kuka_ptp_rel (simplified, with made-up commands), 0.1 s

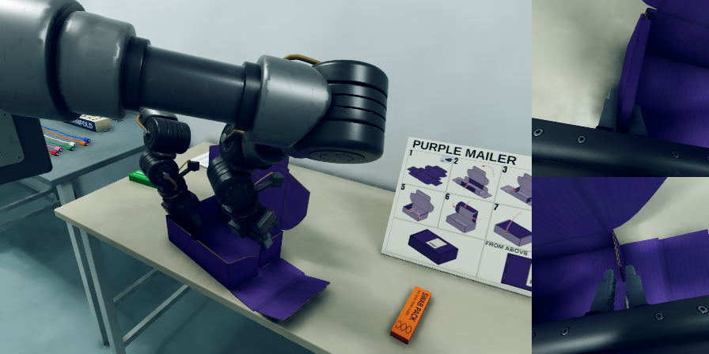R joints 79 40 -116 119 -50 -48 -27, 477 -238 87, 45 5 -89, 8 -100 -2, 16. L joints 71 -5 -116 91 -70 -44 10, 453 3 24, 42 1 -91, 3 -100 0, 9. Torso joints 837. Base. Camera 39 -705 567, 61 65 -45, 73 -68 2

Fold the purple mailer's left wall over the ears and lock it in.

R: PTP_REL {A1 0.99, A2 4.27, A3 -0.62, A4 -1.27, A5 3.56, A6 6.41, A7 -4.78}
R: GRIP(15.0)
L: PTP_REL {A1 -0.02, A2 0.12, A3 -0.03, A4 0.09, A5 0.13, A6 -0.07, A7 -0.07}
L: GRIP(7.6)
